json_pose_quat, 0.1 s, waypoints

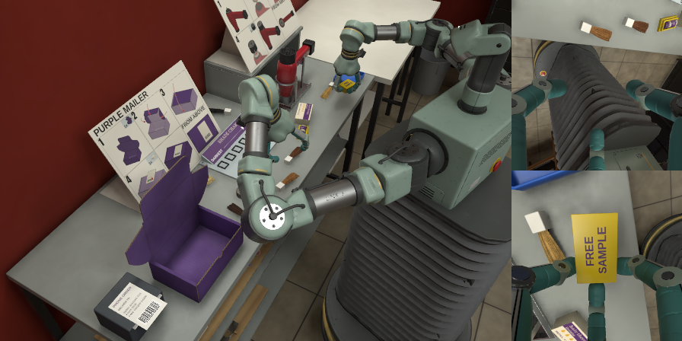R 565 -213 860, 8 -4 -100, -89 44 -9, 28, tips 0 -29 145, 24 14 146, -8 5 139. L 330 322 1041, 0 -44 -90, 87 -45 22, 72, tips 0 43 146, 38 -22 147, -38 -22 147. Base. Camera -301 997 1849, 53 -48 -70, -67 -75 0
{"right": {"position": [0.565, -0.213, 0.860], "rotation": [0.025, -0.527, 0.848, -0.039], "gripper": 0.028, "thumb": [0.000, -0.029, 0.145], "index": [0.024, 0.014, 0.146], "middle": [-0.008, 0.005, 0.139]}, "left": {"position": [0.330, 0.322, 1.041], "rotation": [0.196, 0.843, 0.489, -0.112], "gripper": 0.072, "thumb": [0.000, 0.043, 0.146], "index": [0.038, -0.022, 0.147], "middle": [-0.038, -0.022, 0.147]}, "base": [0.000, 0.000, 0.000]}

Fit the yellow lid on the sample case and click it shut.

{"right": {"position": [0.544, -0.104, 0.893], "rotation": [0.028, -0.628, 0.777, -0.034], "gripper": 0.009, "thumb": [0.000, -0.008, 0.136], "index": [0.003, -0.007, 0.132], "middle": [-0.003, 0.002, 0.136]}, "left": {"position": [0.330, 0.323, 1.041], "rotation": [0.196, 0.842, 0.490, -0.112], "gripper": 0.071, "thumb": [0.000, 0.043, 0.147]}}
